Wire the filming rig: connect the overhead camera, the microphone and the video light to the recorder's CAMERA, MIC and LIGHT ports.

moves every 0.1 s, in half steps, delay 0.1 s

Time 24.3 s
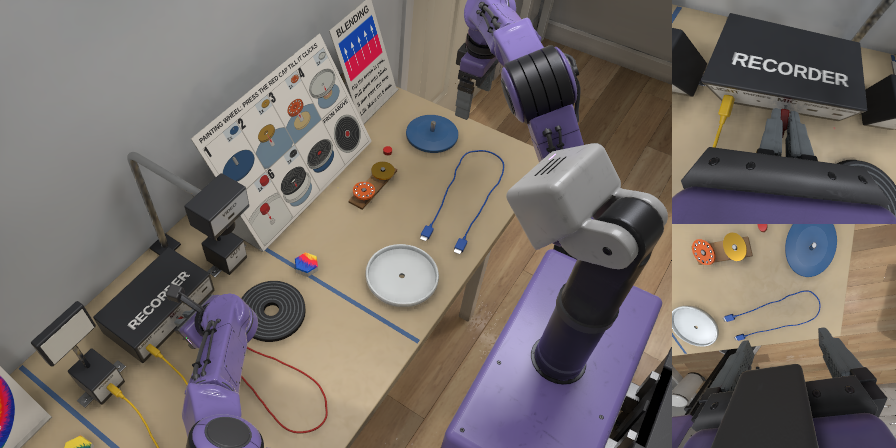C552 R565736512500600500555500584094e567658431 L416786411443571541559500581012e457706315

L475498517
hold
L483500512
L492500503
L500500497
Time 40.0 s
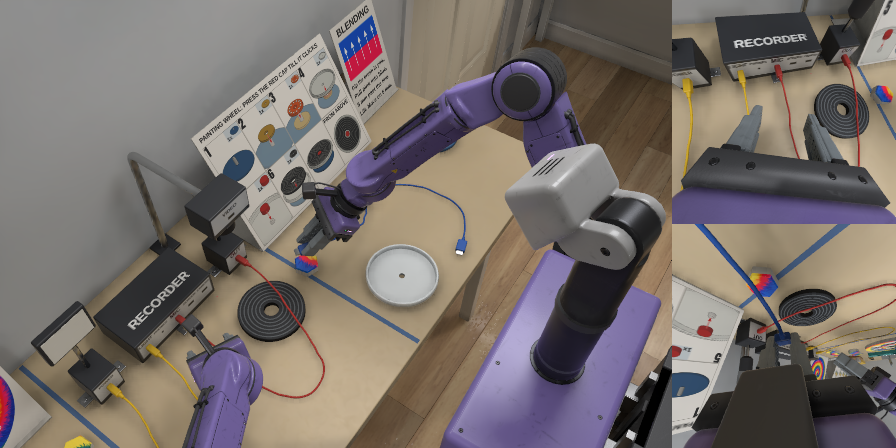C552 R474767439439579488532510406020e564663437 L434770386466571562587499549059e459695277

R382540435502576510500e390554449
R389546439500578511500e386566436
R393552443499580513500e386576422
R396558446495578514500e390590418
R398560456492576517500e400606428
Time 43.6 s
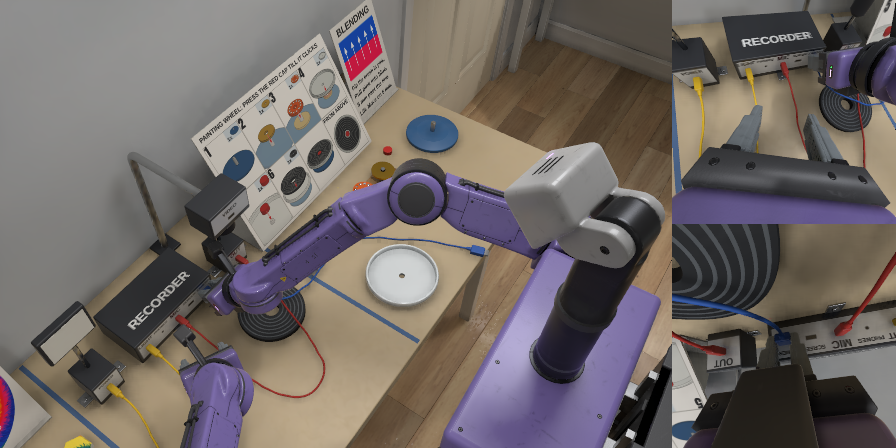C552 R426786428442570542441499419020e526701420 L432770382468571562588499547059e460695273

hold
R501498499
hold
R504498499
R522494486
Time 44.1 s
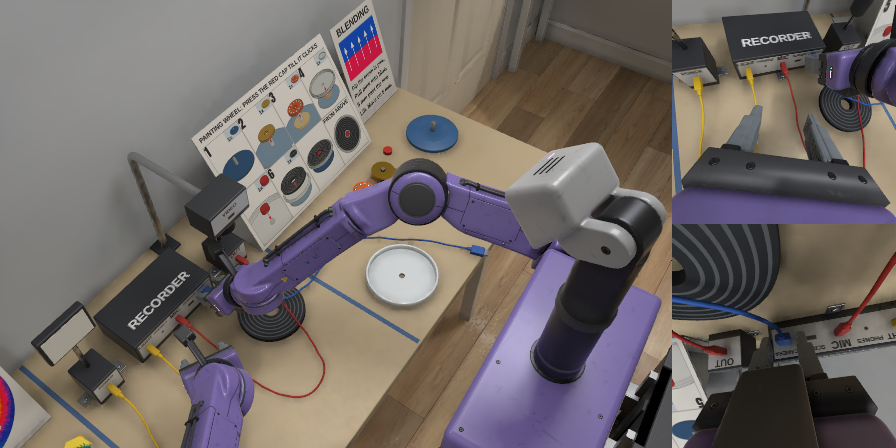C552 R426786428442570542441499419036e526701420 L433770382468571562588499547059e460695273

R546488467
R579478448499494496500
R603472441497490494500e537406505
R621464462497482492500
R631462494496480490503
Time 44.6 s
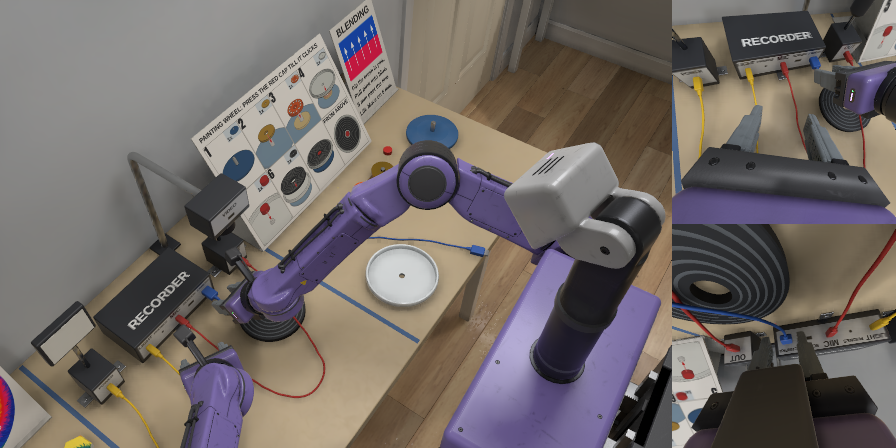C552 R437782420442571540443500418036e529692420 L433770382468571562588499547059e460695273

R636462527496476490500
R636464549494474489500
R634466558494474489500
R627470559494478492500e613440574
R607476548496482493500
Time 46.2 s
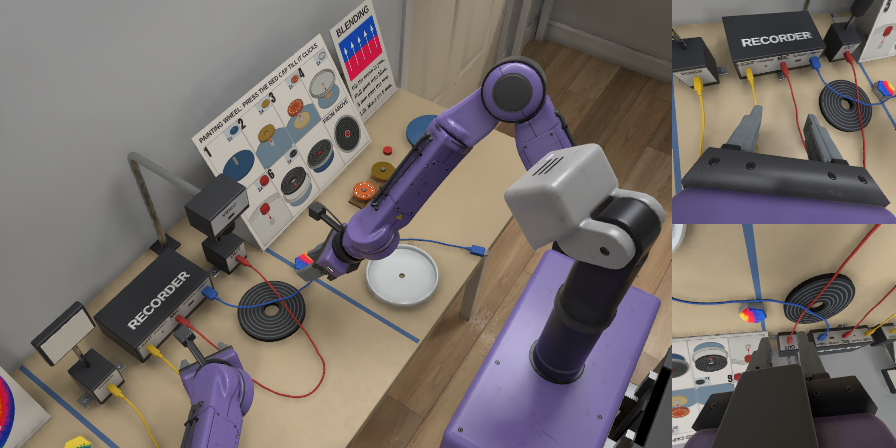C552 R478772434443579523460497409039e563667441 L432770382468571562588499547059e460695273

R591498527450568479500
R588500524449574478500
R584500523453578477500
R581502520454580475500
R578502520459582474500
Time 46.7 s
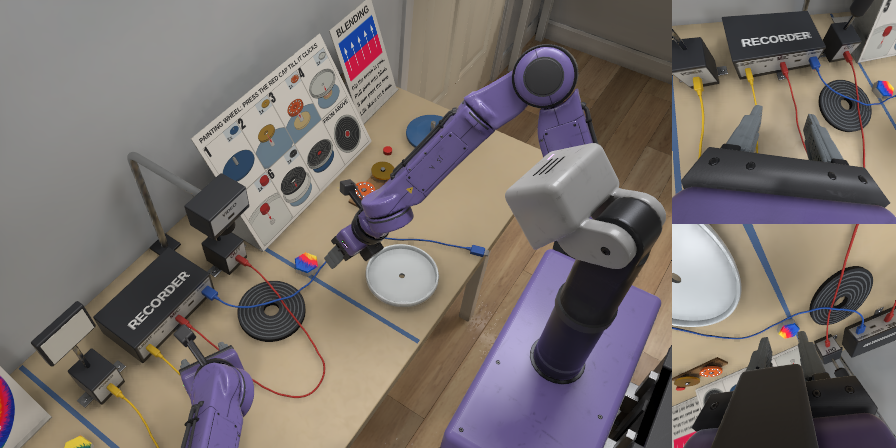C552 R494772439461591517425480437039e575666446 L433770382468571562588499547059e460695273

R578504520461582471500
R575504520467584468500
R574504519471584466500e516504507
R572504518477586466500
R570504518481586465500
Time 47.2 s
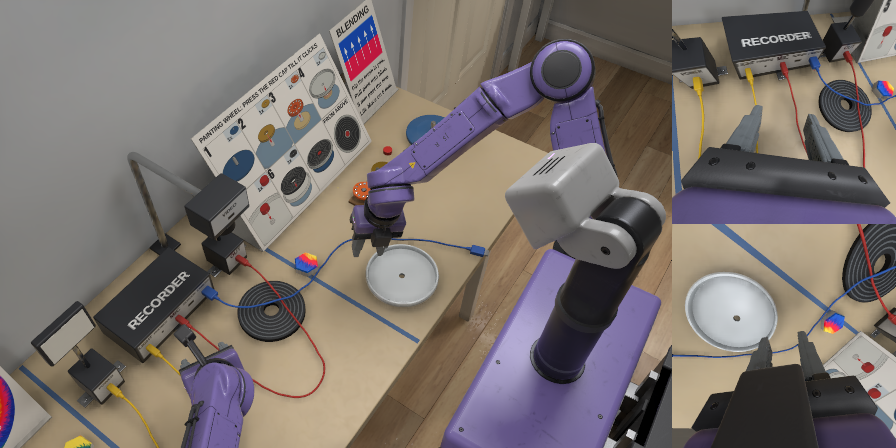C552 R509773443485599508402486489039e583668451 L433770382468571562588499547059e460695273

R570504518485588463500
R570504518490588462500
R571506519494588460500
R570506518498586459500
R571506519502584458500
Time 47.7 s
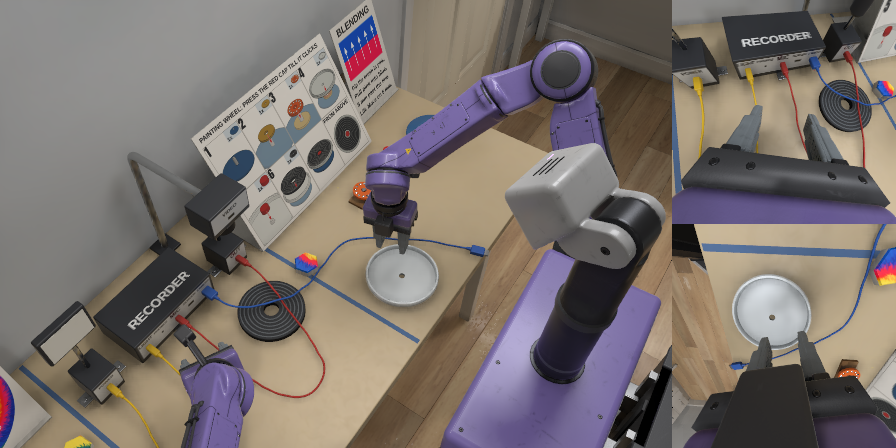C552 R523773447513599498414512550039e582668451 L433770382468571562588499547059e460695273

R568506519507582456500
R571506519511582455500
R572508520515580453500e460498486
R574508522519580452500e456498485
R575510523523578450500
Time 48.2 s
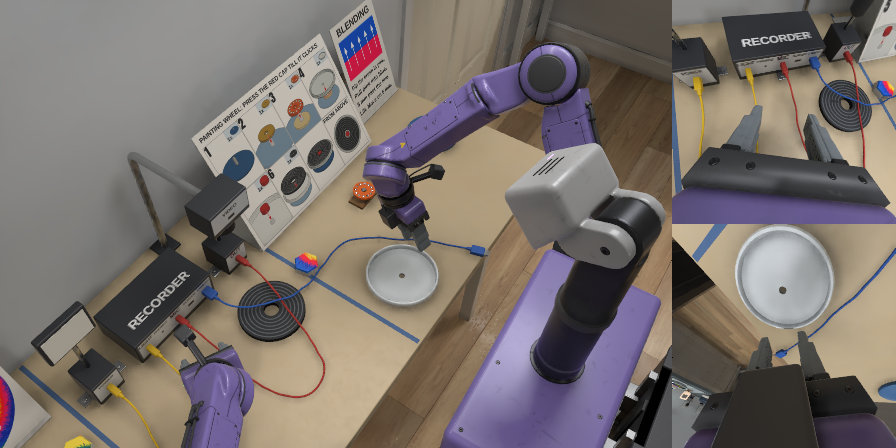C552 R537775450537592489458527587039e576667449 L433769382468571562588499547059e460695273

R578512523526574450500
R582514524529572447500
R588516527532568447500
R592518529533562449500
R584518526528548460500
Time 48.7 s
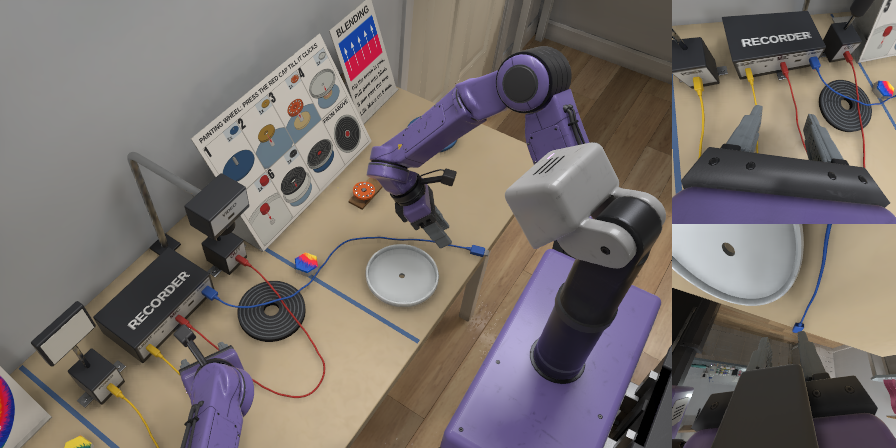C552 R550777454557580481508517598039e570669447 L433770382468571562588499547059e460695273

R570516523521532473500
R548510516513516484500
R531506511
hold
hold
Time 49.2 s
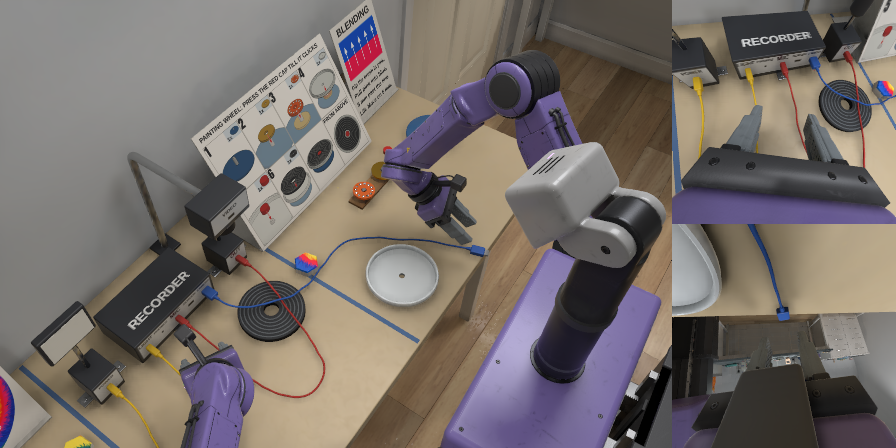C552 R563780459567571478531501595039e567671448 L433769383468571562588499547059e460695273

hold
hold
R513518496500502500500
R524536493500504500500
R534558491
R534566491500504500500
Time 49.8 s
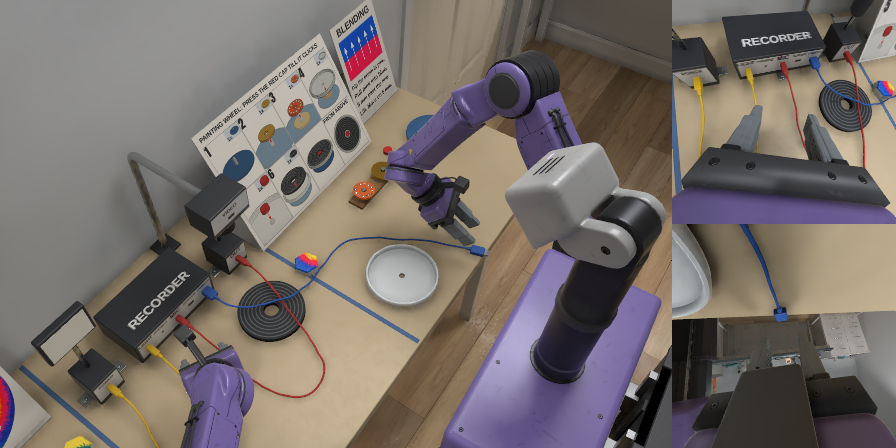C552 R565782458567571478532500595039e567672449 L433770382468571562588499547059e460695273

R525562494
R517552494
R508534497
hold
hold
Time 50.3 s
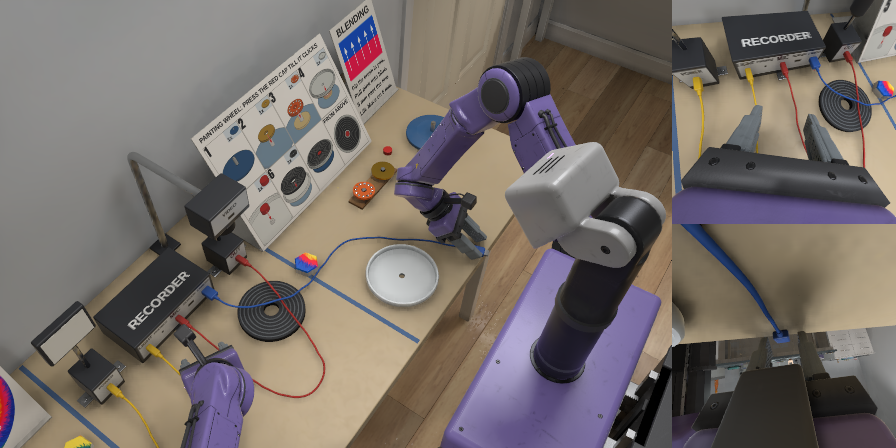C552 R569793457567570476533500594039e565679453 L433770383468571562588499547059e460695273

R500504500500500500461
hold
hold
hold
hold
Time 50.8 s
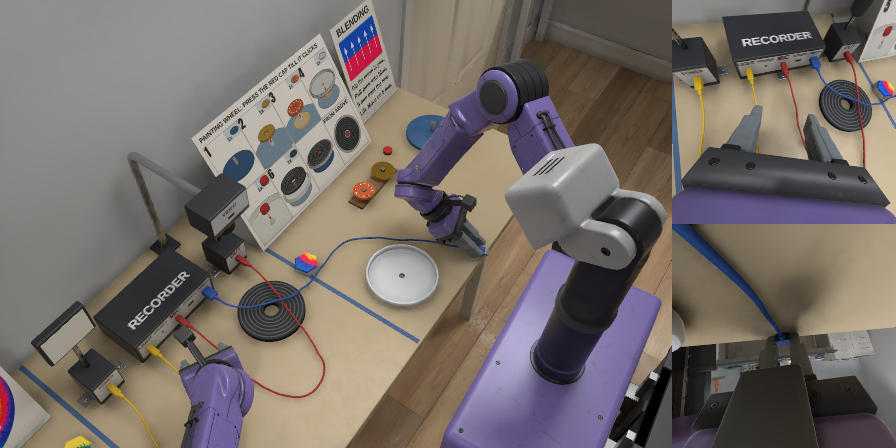C552 R569793457567570476534500594020e565679453 L433770382468571562588499547059e460695273

hold
R501478501501498504500
R499450504504494507500
R487410507507486513500
R470384510507476515500
R448372513503470517500
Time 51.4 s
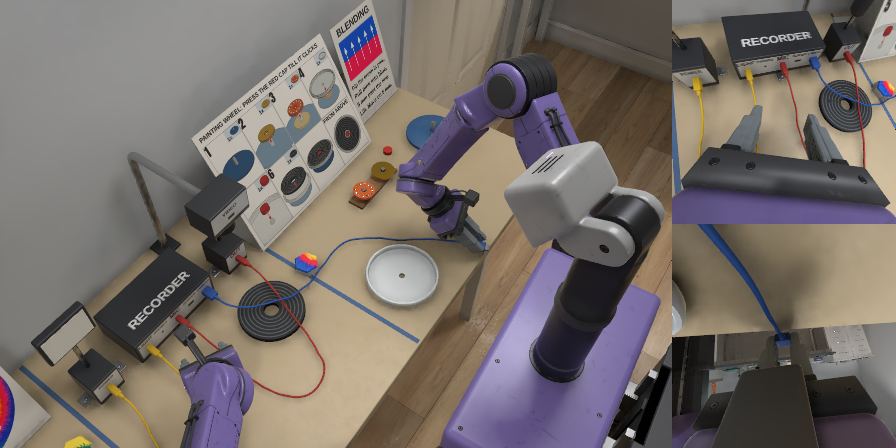C552 R569788458565573479531500595020e569674451 L433770383468571562588499547059e460695273

R425374516499468516500
R411378514486472509500
R407380504472478500500
R419376480456484491500
R434370456445490485500
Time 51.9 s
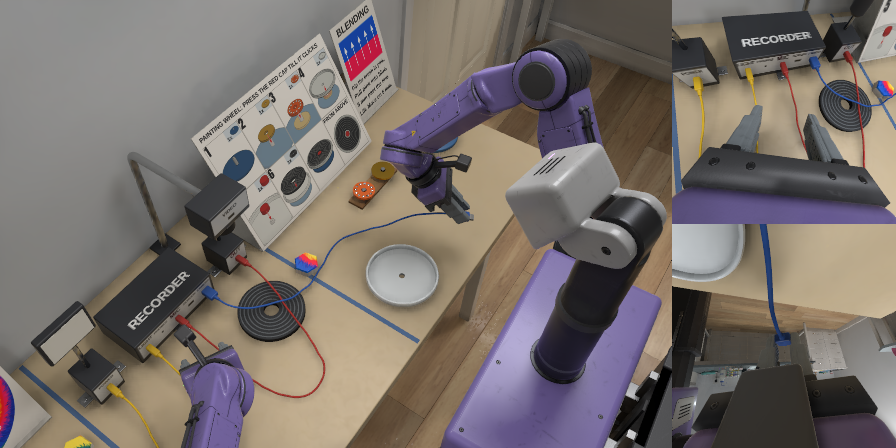C552 R555762460562578487512507599020e573660440 L433769382468571562588499547059e460695273

R450366437443490487500
R458362428448488491500
R455364431462482496500
R448366436477474500500
R431376444499466504500
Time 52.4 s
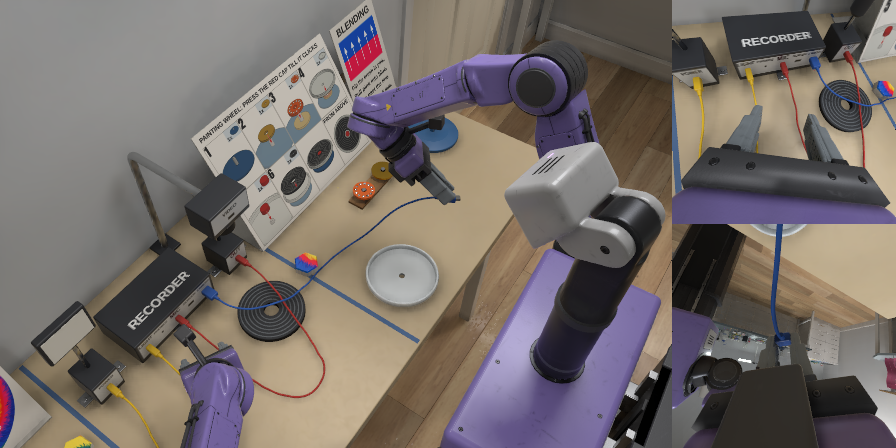C552 R545737450568567471504536593020e571656431 L433769383468571562588499547059e460695273

R416386452517458505500
R403400456534450505500
R393414460544446507500
R386430459551444508500
R379446458548442511500
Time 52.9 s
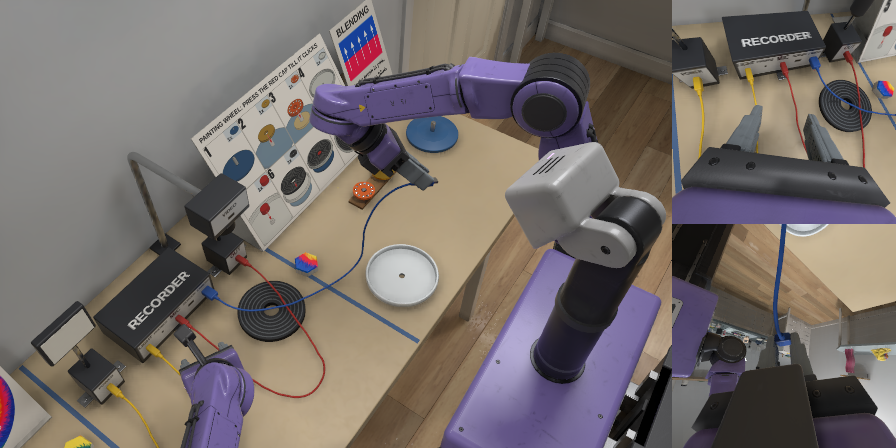C552 R531718442571571497479525594020e566651416 L433770382468571562588499547059e460695273

R381464453533440515500
R383478453512436517500
R396492457492432520500e490508504
R408500463480430520500e503504528
R418506467476428519500
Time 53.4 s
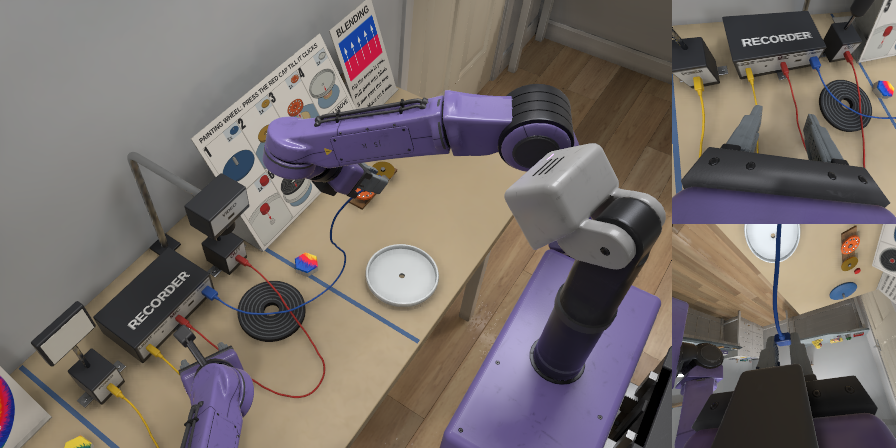C552 R509711433557574537442504581020e559652404 L433770382468571562588499547059e460695273

R425506471475426517500
R429508473478424517500
R432510473482422516500
R433512474486420514500
R435510475489420514500
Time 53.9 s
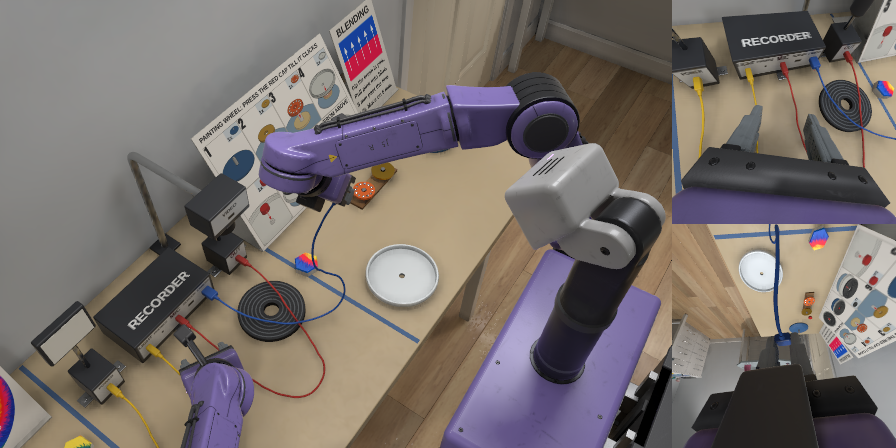C552 R493712427525585547408505540020e562652412 L433770382468571562588499547059e460695273

R436510474495420514500
R436508474497420514500
R435508473503420514500
R435508473507420513500
R435508473510420513500
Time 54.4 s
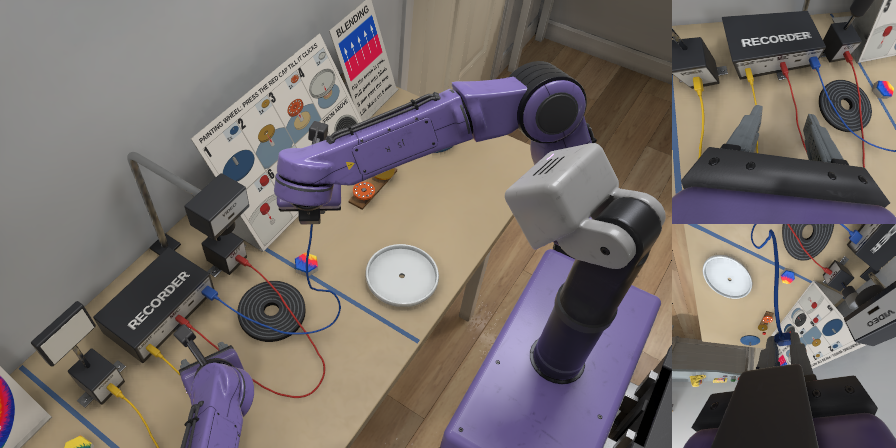C552 R481714423492587549401498489020e565653418 L433770382468571562588499547059e460695273

R433508471513420513500e509504525
R429510473519422513500
R428514477523422514500
R425526488527426515500
R426536501528430514500
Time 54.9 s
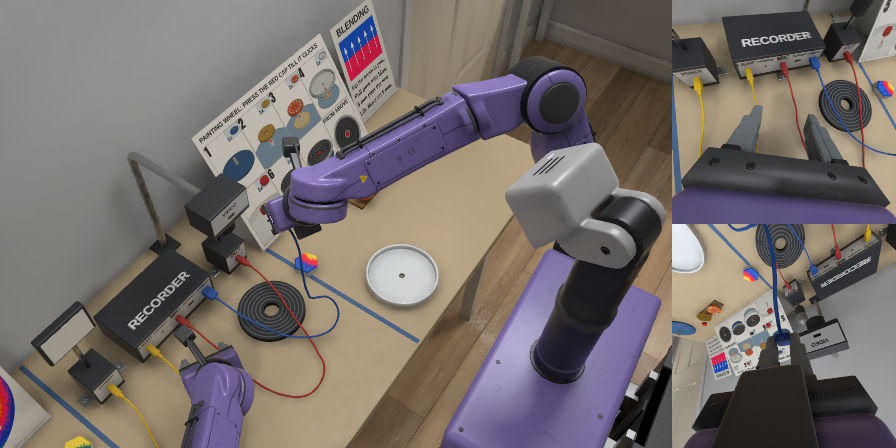C552 R469715418464580547416495445020e565653421 L433769382468571562588499547059e460695273

R434536514523446511500
R444532523517462508500
R459520522
R475512517
hold
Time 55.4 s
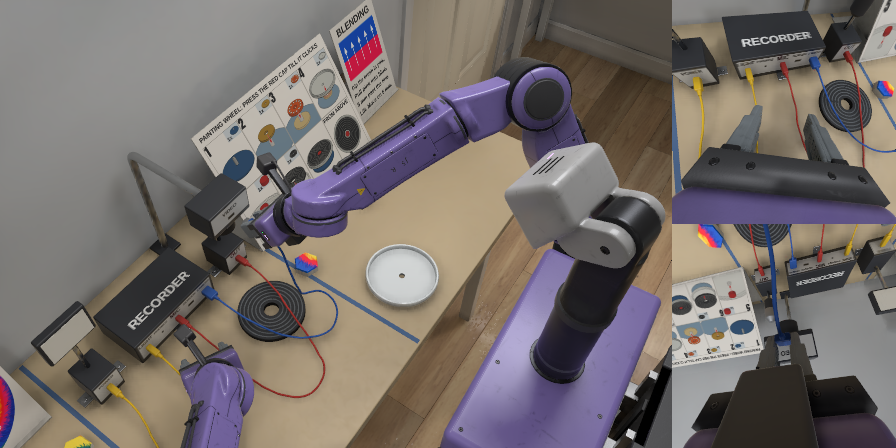C552 R457721420444571542440500420020e562657426 L433770383468571562588499547059e460695273

hold
hold
hold
R493500504
R485500507
R478500512
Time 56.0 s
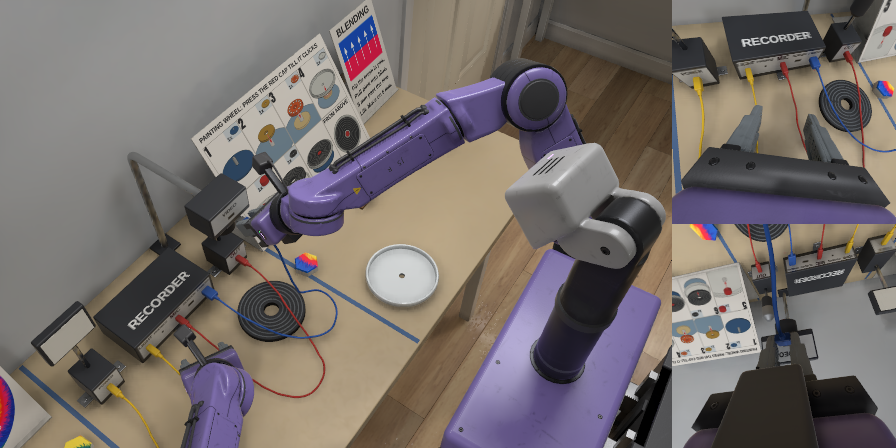C552 R455722421442570542441500419020e561658426 L433770382468571562588499547059e460695273

R476500516
R476500516
R479500516
R480498514
R479498516
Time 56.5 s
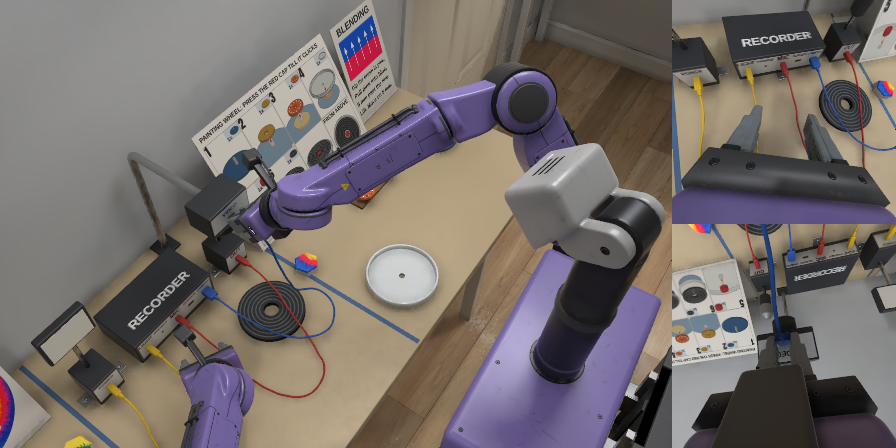C552 R451722423443571542441500419020e559660427 L433770382468571562588499547059e460695273

R476498519
R473498522
hold
hold
R492498509
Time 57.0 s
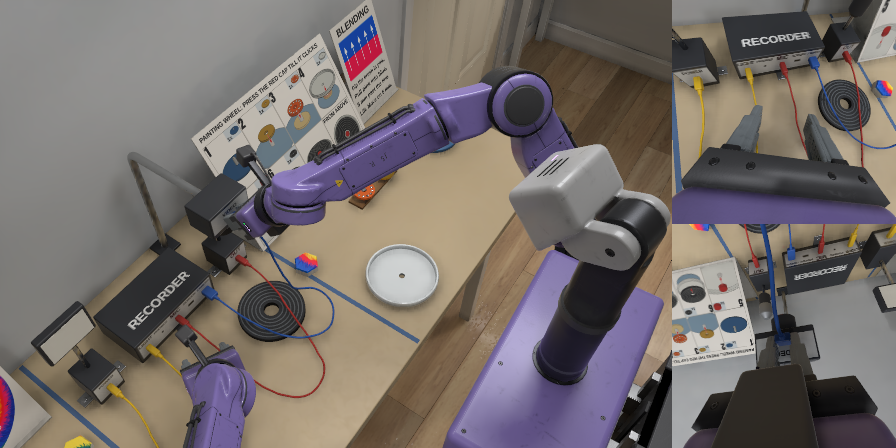C552 R449722425444572541441500419020e557661427 L433769382467571562588499547059e460695273

R499498501
R501498501
hold
hold
hold
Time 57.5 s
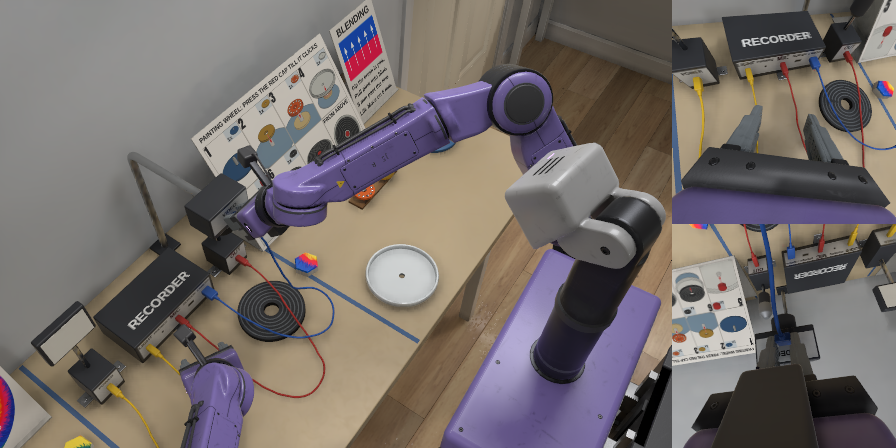C552 R449722425443571542441500419020e558660427 L433770382468571562588499547059e460695273

hold
R500498500501500501516
hold
hold
R501500499500500500500
R511492494
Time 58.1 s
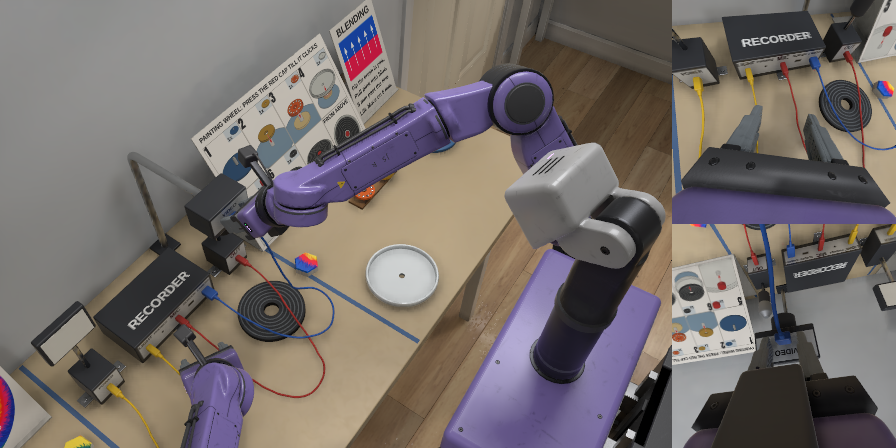C552 R449721425442570542441500419036e558660427 L433770382468571562588499547059e460695273

R530480484
R559466479496500493506
R593456482487500482500e571470516
R617454492480500472519
R629458506474500464500
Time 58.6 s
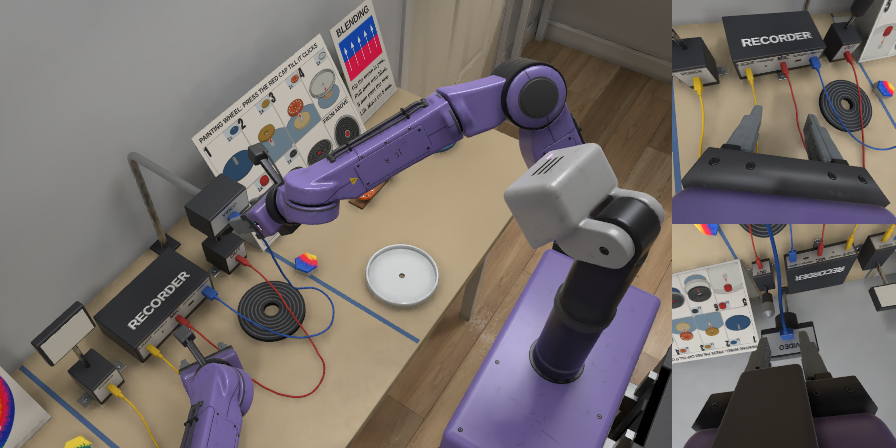C552 R458717422446574540441500419056e567656429 L433770382468571562588499547059e460695273

R619468513474500466508
R598474514478500471500
R568482510486500480500
R542490505491500486500
R523494503
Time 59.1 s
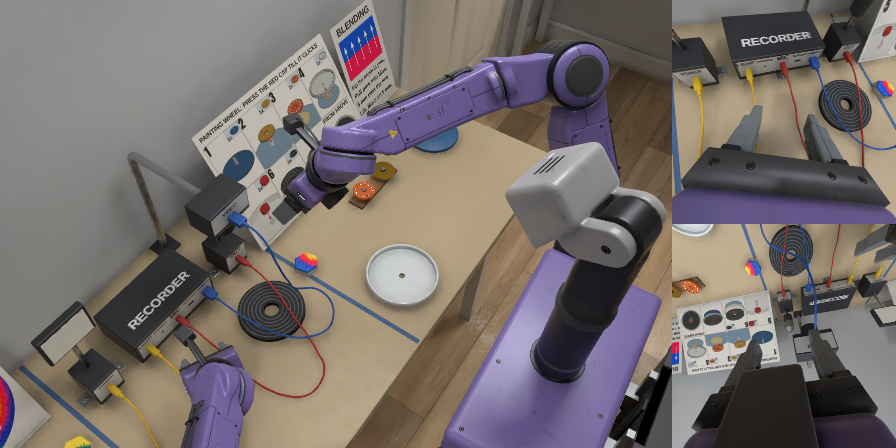C552 R477711424459586530441500419069e578655435 L433770383468571562588499547059e460695273

hold
R504500501499500499500
R501500501
hold
hold
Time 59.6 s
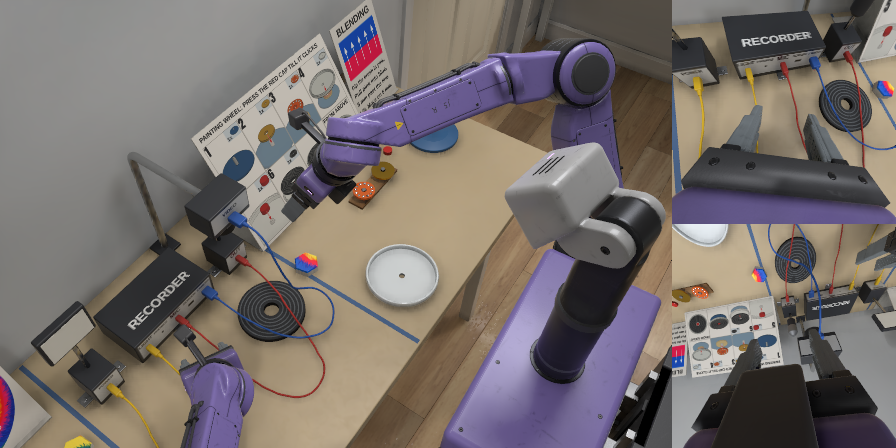C552 R479711424462588528441500419069e580656436 L433770382468571562588499547059e460695273

hold
hold
hold
hold
hold
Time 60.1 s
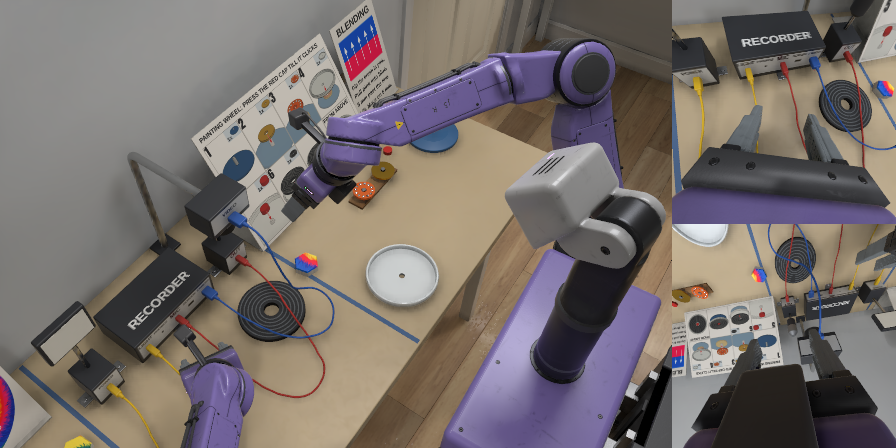C552 R479710424462588528441500419069e580656436 L433770382468571562588499547059e460695273

hold
hold
hold
hold
hold
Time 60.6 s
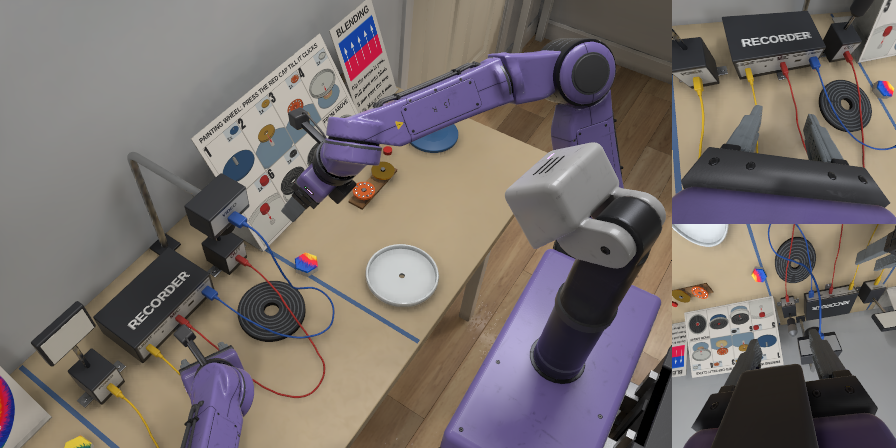C552 R479710424462588528441500419069e580656436 L433770382468571562588499547059e460695273

done
